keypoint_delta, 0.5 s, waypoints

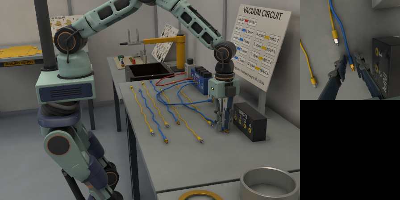R 249 542 1182, 0 100 0, 94 0 35, 22. Base. Camera 564, -2 34 94, 100 5 0

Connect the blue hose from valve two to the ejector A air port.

R500500500521500508479500492
